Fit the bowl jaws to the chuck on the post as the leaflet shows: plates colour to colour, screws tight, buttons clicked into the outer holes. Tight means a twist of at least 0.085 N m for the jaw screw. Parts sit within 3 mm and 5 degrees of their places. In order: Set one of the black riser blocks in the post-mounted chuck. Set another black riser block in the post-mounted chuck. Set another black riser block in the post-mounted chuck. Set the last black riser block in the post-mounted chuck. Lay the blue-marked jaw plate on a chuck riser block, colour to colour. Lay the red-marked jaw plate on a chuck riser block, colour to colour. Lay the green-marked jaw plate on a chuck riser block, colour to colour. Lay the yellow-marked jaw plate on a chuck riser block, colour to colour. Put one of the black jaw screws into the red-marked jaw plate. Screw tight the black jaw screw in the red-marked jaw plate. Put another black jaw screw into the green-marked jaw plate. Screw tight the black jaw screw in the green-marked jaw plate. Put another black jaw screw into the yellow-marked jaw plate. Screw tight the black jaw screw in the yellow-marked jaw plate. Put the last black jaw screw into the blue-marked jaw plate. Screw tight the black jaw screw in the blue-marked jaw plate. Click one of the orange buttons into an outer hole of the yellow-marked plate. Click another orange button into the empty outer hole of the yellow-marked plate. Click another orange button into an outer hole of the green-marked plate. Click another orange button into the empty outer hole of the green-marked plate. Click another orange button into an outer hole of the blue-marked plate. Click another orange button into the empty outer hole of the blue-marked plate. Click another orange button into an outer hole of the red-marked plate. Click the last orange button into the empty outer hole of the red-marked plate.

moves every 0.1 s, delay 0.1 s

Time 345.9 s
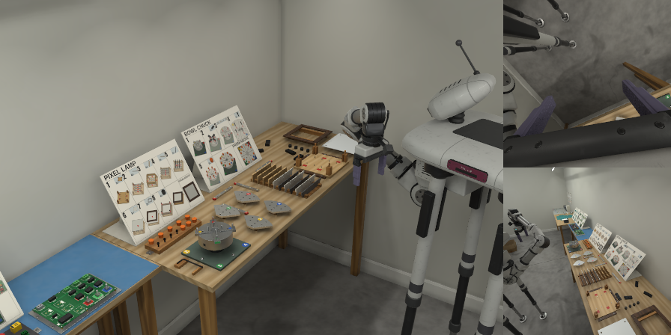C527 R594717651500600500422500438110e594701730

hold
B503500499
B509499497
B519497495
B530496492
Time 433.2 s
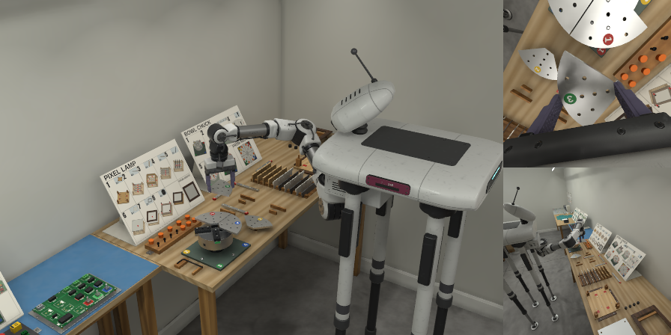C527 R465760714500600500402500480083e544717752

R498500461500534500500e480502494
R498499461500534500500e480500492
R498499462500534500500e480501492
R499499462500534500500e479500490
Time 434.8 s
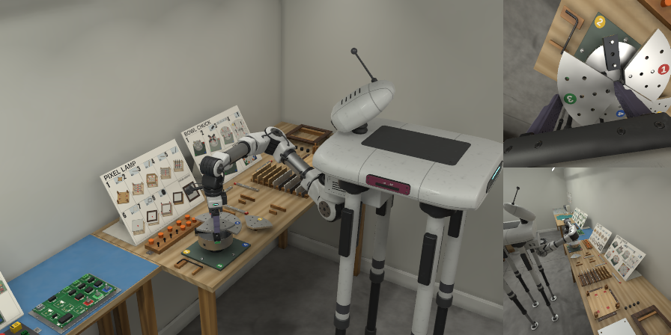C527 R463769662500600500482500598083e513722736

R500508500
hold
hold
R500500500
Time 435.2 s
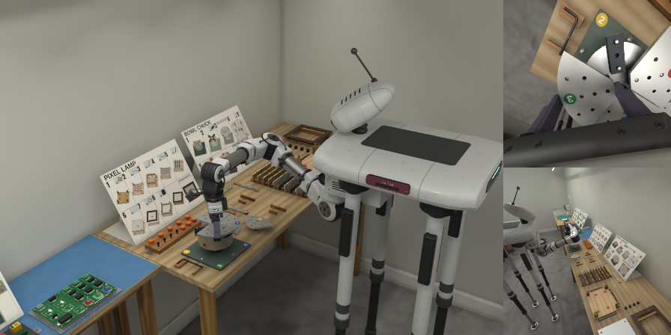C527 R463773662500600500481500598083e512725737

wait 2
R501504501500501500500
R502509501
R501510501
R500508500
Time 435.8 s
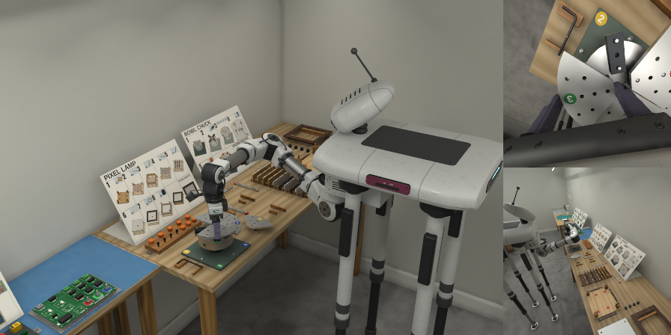C527 R464775663500600500482500598083e513726737

R500507500
R500507500
R500504500
hold
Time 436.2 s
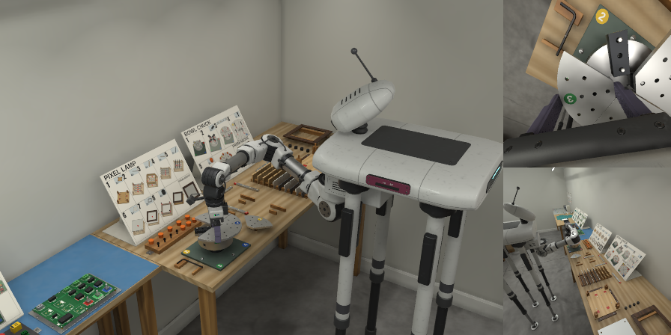C527 R464778663500600500482500598083e512727738

hold
R500501500500500500513
hold
hold
hold
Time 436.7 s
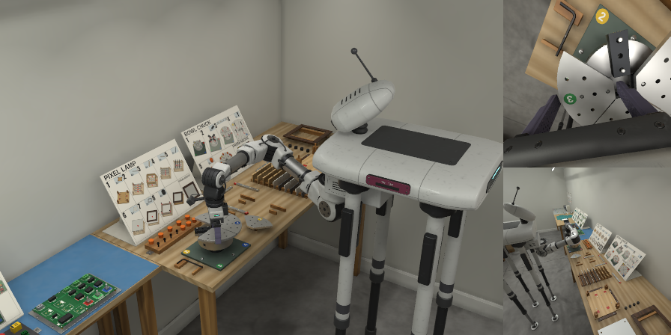C527 R464778663500600499482501598096e512727738

R500495500
R500485500
R501474501
R502466504500501500500
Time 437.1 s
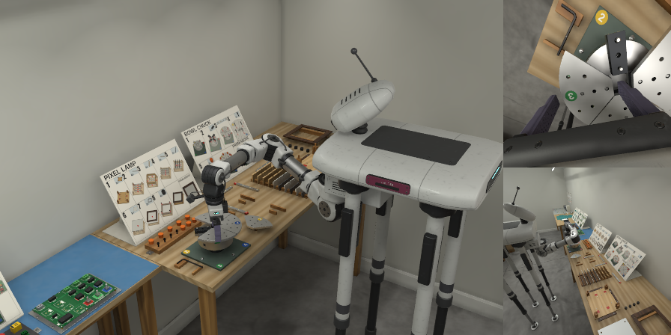C527 R464773663500600500482500598096e513724737

R506466510500504500500
R511472517500507500500
R517482526500511500500
R523490535500514500500e535499524
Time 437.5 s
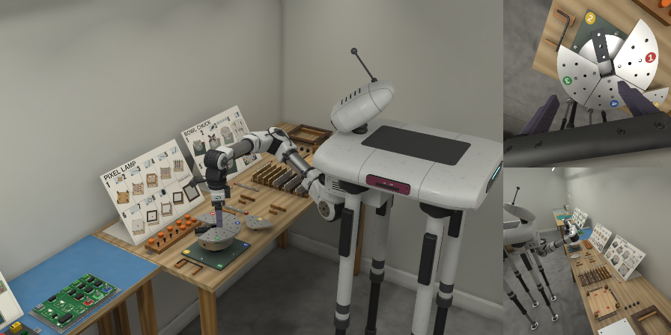C527 R468761669500600500492500600096e521719741

R527496542500517500500
R529499545500519500500
R530500546500519500503
R531500546500519499500
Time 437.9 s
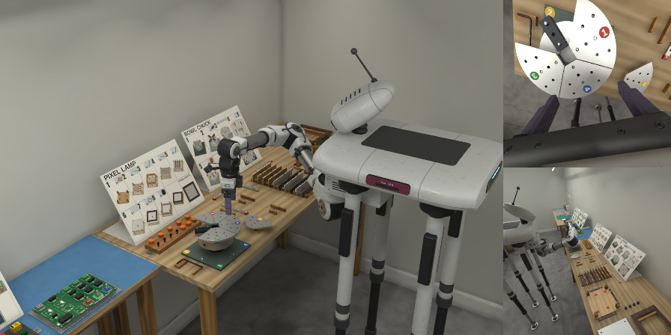C527 R479760687499600499517501598096e540720752

R530501546500519499500
R530502546500519500500
R529507544500518500500e551513512
R526515539501516499500
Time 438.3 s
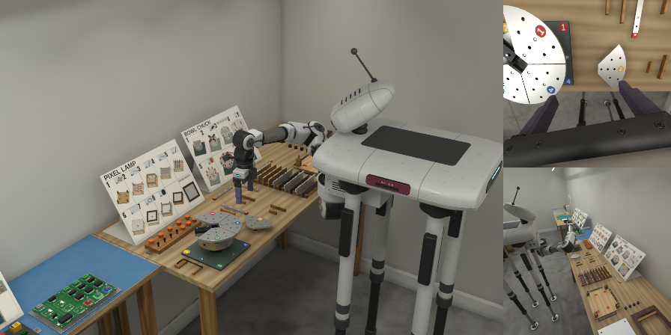C527 R492762706499600499543501590099e563723759

R520525532501513499500
R515535524500510500500
R510540515500506500500
R505541507
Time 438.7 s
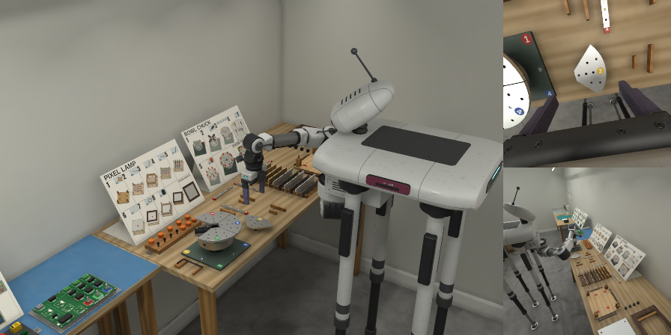C527 R499775716499600499556501583099e576731761

R501535503501501500500
R500527501
R500516500
R500507499
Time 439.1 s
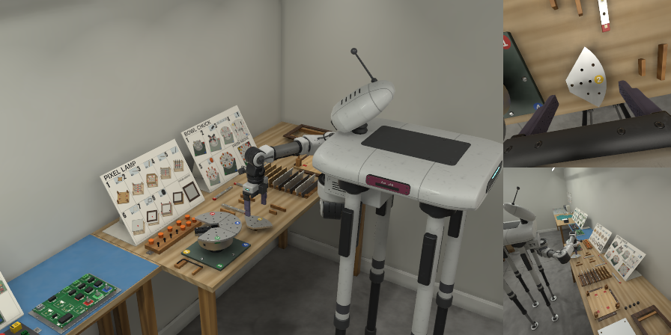C527 R499786717499600500557500582099e577736762

hold
hold
hold
R500509500
R501519499
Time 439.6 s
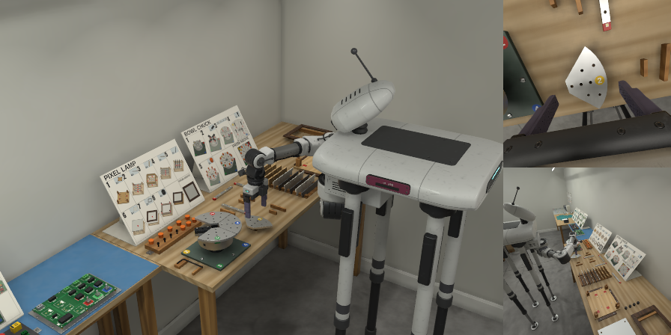C527 R499787717499600500557500582099e576737762

R501526498e500515503
R501526499500499500500
R500522499
R500515499
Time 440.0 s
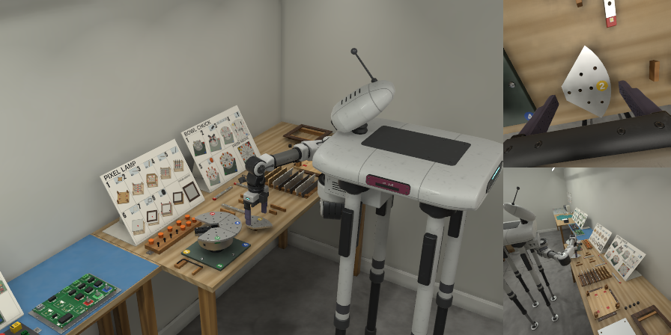C527 R499797717499600500556500583099e576742763

R500508499
hold
hold
hold
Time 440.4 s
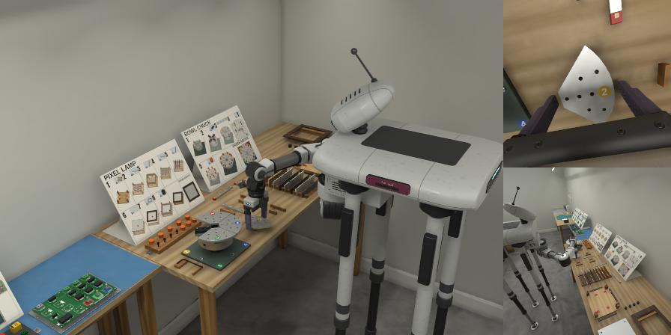C527 R499800716499600500556501583099e576743764

R500500500500500500460
R500500500500500500460
R500500500500500500460
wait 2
R500500500500500500460
R500500500500500500490
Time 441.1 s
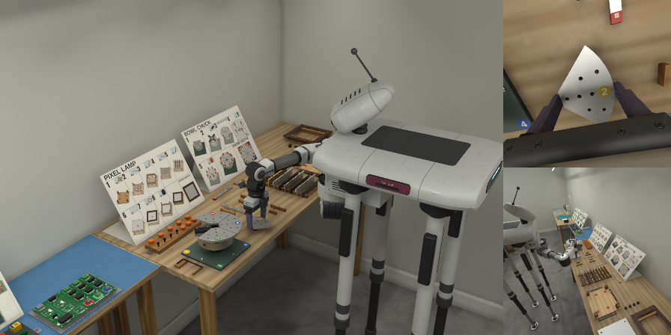C527 R499800716499600500556501583083e576743764

R500500500500500500490
R500494500500500500490
R500484500
R500471501
R500458500
R497448498500496500500
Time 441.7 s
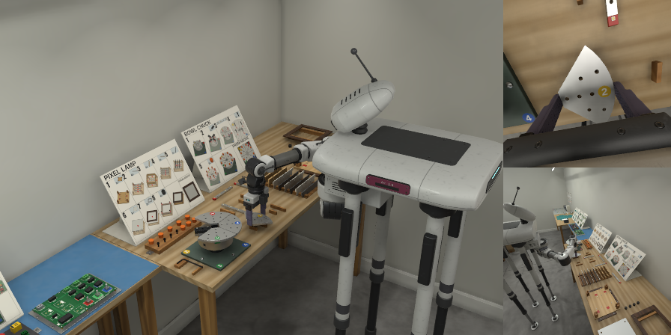C527 R499792716499600500556501583083e576738763

R492442494500490500500e487477496
R486445488500482499500e475481497
R479455483500473499500
R474467480500467500500e462481493
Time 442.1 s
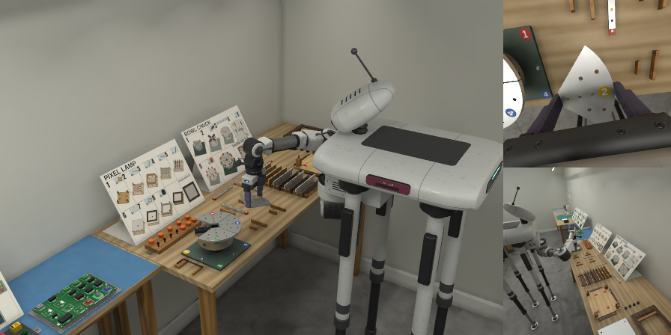C527 R495769713499600500540500592083e567729761

R472478478500465500500e464479490
R473486477500465500500
R472492477500464500500
R472496478500464500500
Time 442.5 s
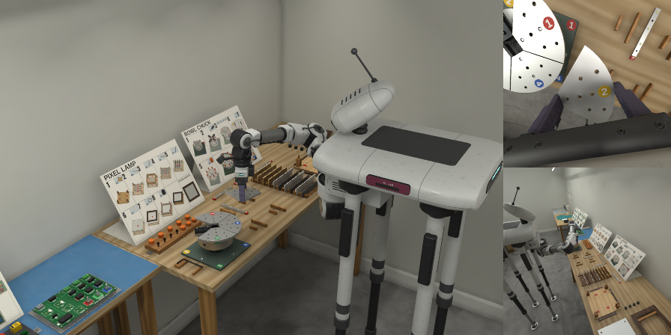C527 R484761704500600500491500600083e551725757

R472499478500464500500
R472500478500464501500e468495487
R472500478500464501500e469493485
R473499478500465500500e467499485
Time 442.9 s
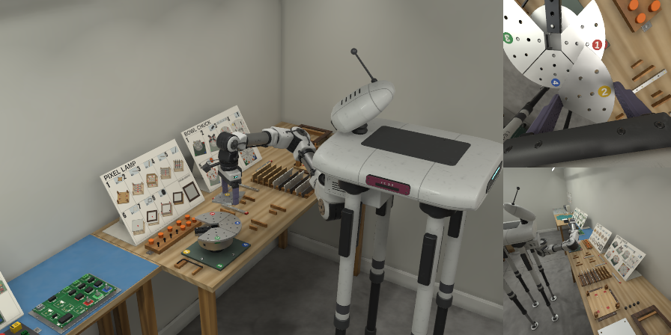C527 R472760695500600500443500582083e536724752

R473500477500465500500
R472501478500464500500
R472500478500464501500e473495481
R473500478500465501500e475493480
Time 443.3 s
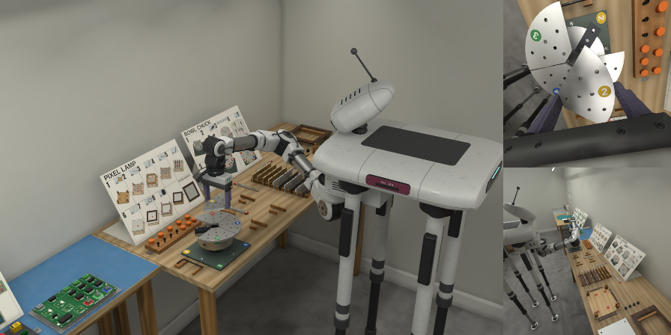C527 R461760686500600500410500543083e522726745

R473500478500465500500e473499479
R475506480500467500500
R479512483500472500500
R485517488500480500500
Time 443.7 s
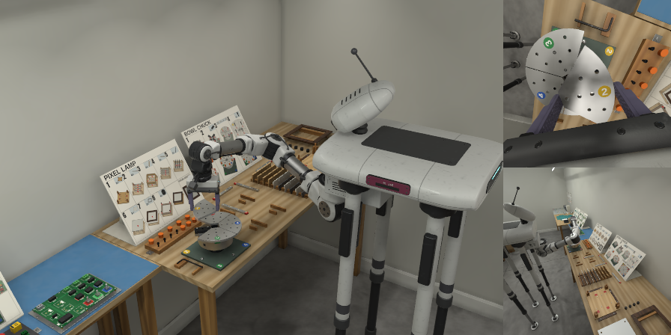C527 R450762677500600500400500496083e511727737

R492521493500489500500
R496522497500495501500
R499519499
R500513500
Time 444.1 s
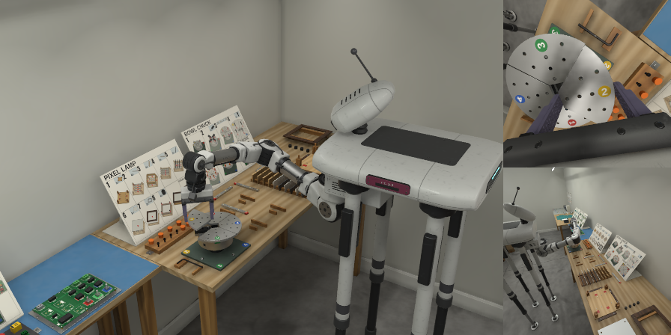C527 R447770674500600500402500481083e509732736

R500506500
hold
hold
hold
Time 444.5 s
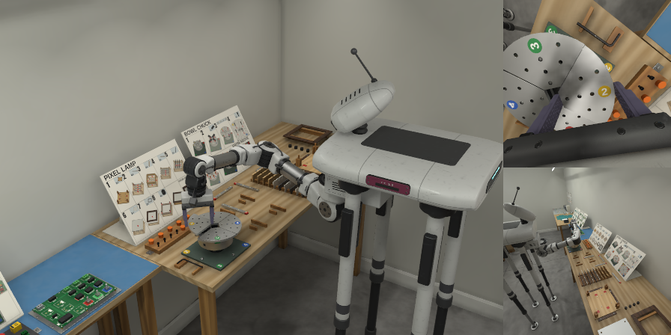C527 R447773674500600500402500481083e509733737

R500503500
R500507501
R500509501
R500508500
R500506500
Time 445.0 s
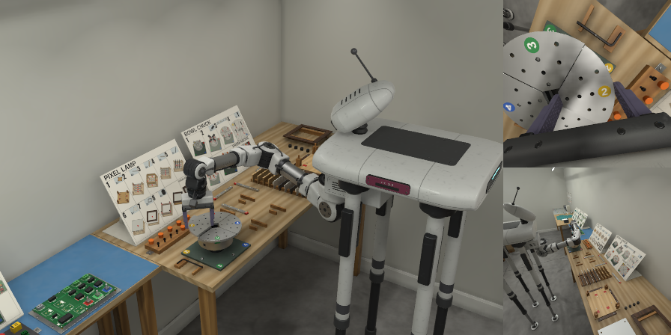C527 R447776674500600500402500481083e509734737

R500506500
R500506500
hold
hold
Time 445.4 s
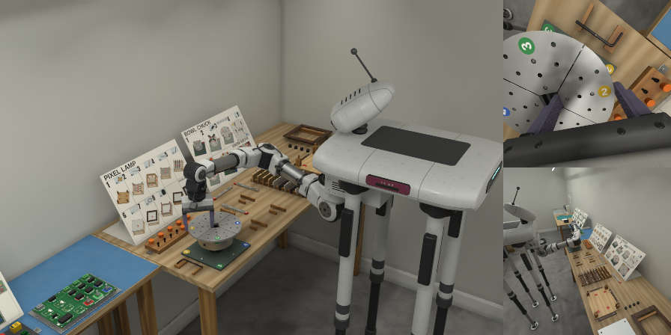C527 R447777674500600500402500481083e509735737

R500501500500500500513
hold
hold
hold
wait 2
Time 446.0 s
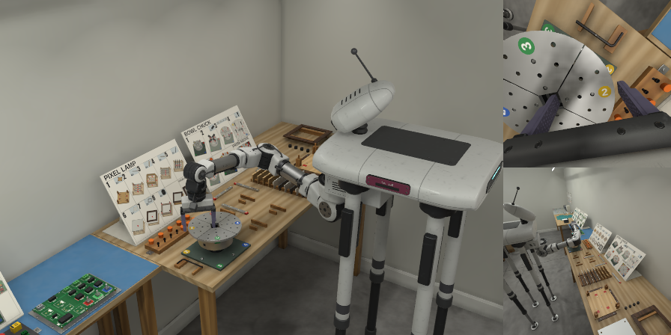C527 R447778674500600500402500481096e509735737

R500494500
R500485500
R498477502500498500494
R495474506500495500500
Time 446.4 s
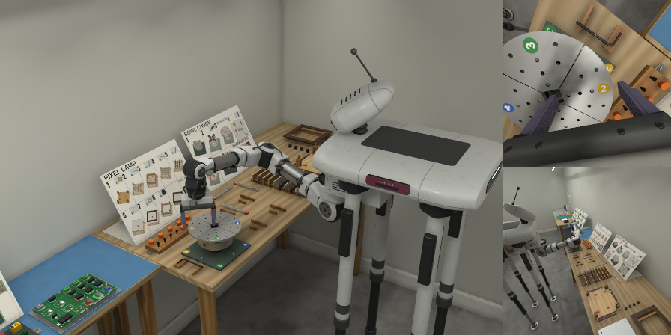C527 R446772675500600500402500480096e509733736

R488478512500489499478e501487496
R481486519500482500500
R473494527500475500464e498495496
R466499534499468500500e496495494
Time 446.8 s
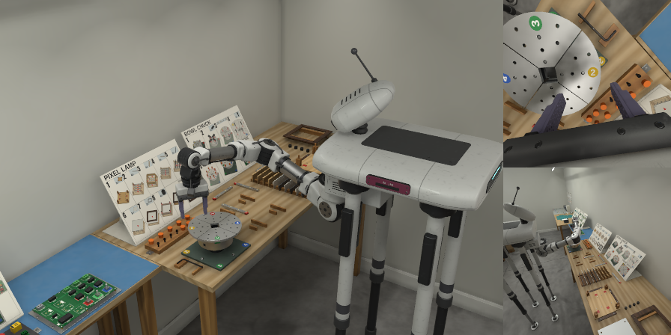C527 R439766682500600500409500458060e508729735

R464502537499465500471
R466505535500466500500
R472513529500472500485
R478521522500479501500
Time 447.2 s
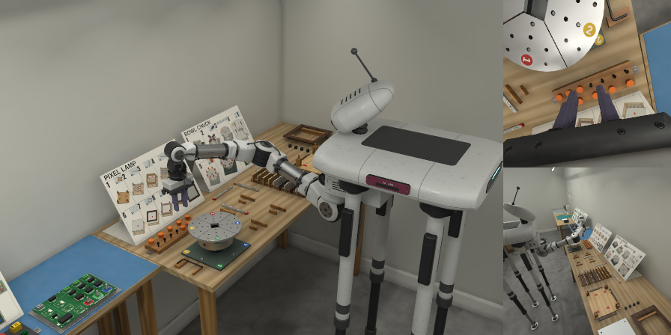C527 R426767694501600499434500425024e506730732

R486530514500486501500
R493535507501492500500
R497533503
R499525501
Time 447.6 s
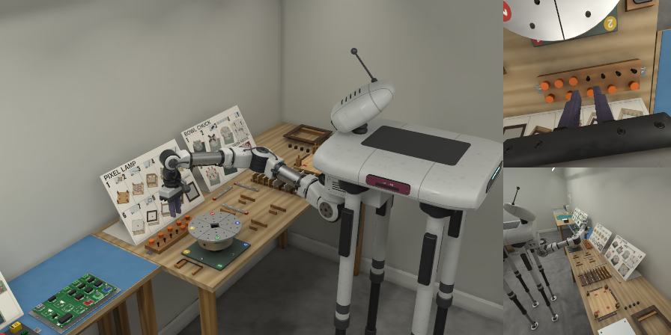C527 R421781700501600499449500414021e503738732

R500515500500500501500
hold
R500502500
hold
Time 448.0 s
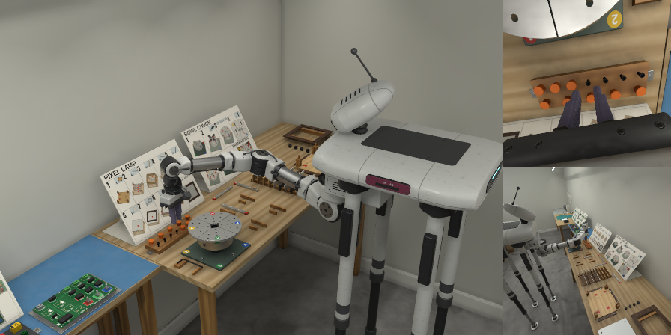C527 R421785700500600499449499414021e503740733

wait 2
R500508499
R499517499
R499523499
R499522499
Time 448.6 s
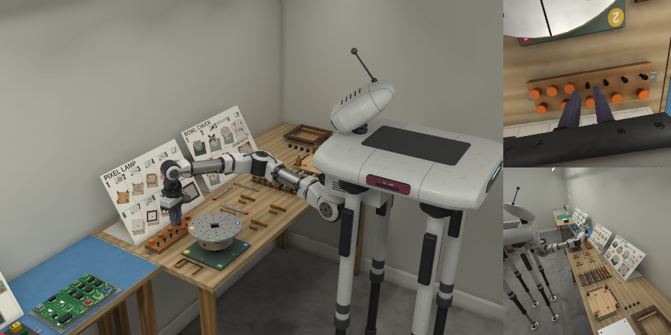C527 R421790699500600499449499414021e503743733

R499518499
R500514500
R500508500
hold
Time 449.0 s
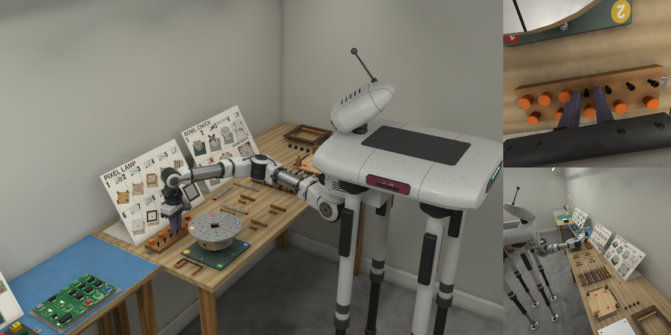C527 R421796699500600499449499414021e503746734

hold
R500500500500500500479
hold
hold
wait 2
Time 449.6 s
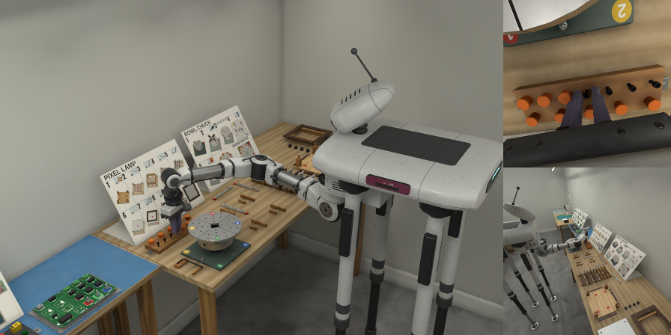C527 R420797699500600499449499414009e503746734

hold
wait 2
R500489500
R500478501
R500464501
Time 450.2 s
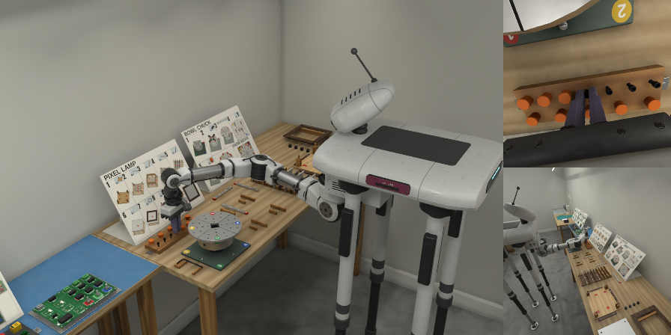C527 R420794699500600499449499414008e503744734

R502456500500499500500
R505446498500495500500
R511441496500491500500
R519446494500485500500
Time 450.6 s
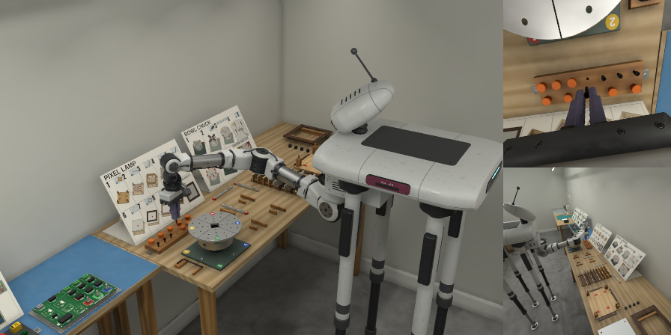C527 R422775699500600499453499412008e504733732

R527457492500478500500
R536470490500471500500e521483514
R544481487500466499500e527483518
R549491485500461499500
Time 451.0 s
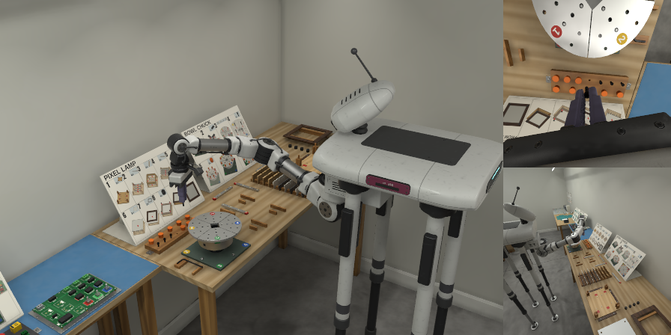C527 R435759695499600500485500401008e512725737

R550497484499460499500
R544503486499465499500
R535506489499472499500
R523512493500481500500
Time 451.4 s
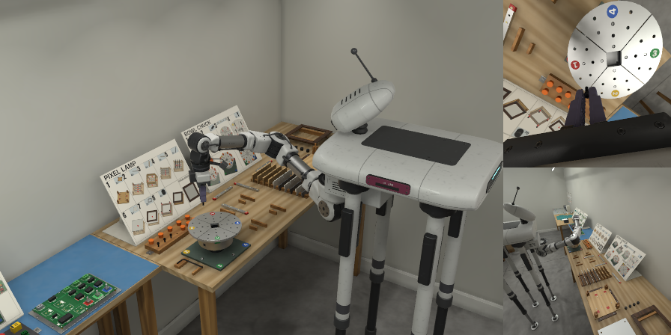C527 R454758690499600500536500407008e521727744

R514519496500489500500
R506520498
R501517499
R500510500
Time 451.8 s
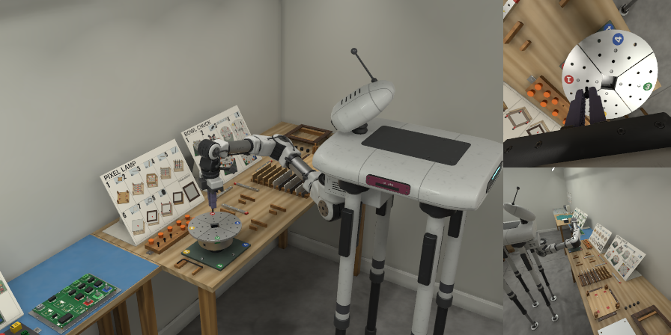C527 R459765688499600500549500413008e522732747

hold
R500500500
hold
hold
hold
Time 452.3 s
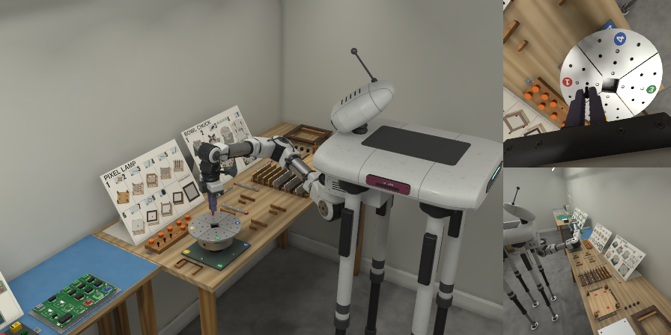C527 R459766688500600500549500413008e522732747

R500505500
R501509499
R501511499
R500509500
R500508500
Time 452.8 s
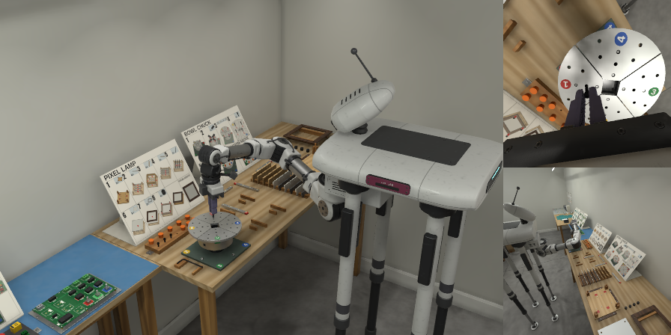C527 R459770688500600500549500413008e522734748

R500507500
R500505500
hold
hold
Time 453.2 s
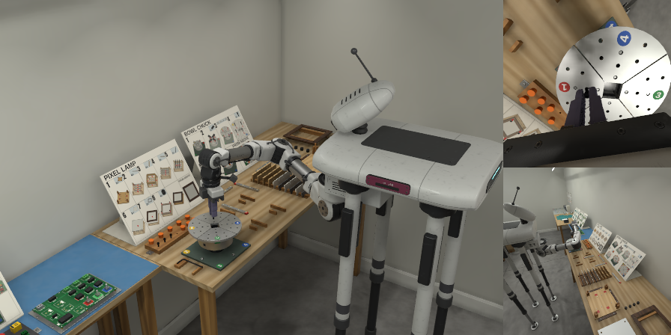C527 R459772688500600500549500413008e522735748

hold
R500503500
R499507500
R499510500
R499509500500504500500
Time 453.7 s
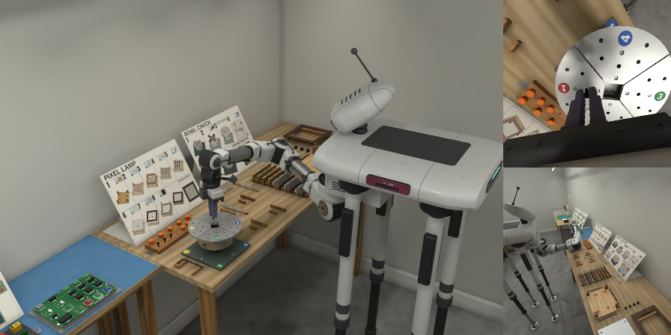C527 R459774688500600500549500413008e522737748

R500506500500524500500
R500502500500546500500
R500502500500559500500
R500502500500562500500e506481498
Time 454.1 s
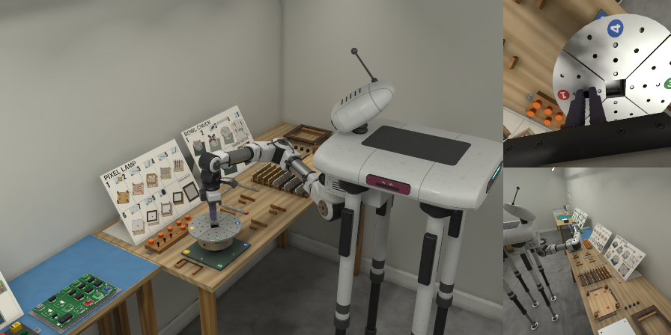C527 R459775688499600500508500400008e523733748

R500501500500563500500
R500501500500563500500
R500501500500562500500
R500501500500562500500
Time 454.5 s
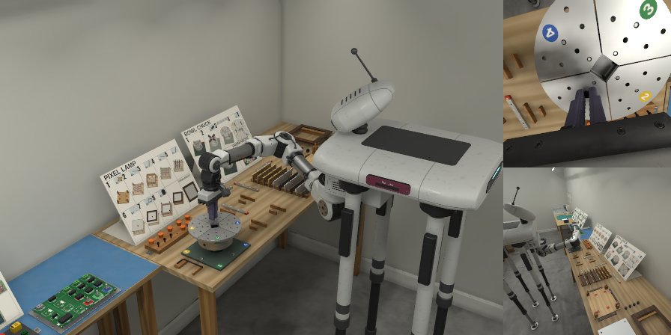C527 R459776688500600500428500431008e526725747

R500501499500562500500e501494498
R499501499500562500500
R499501499499562500500e499503501
R499501500500562500500e500500500
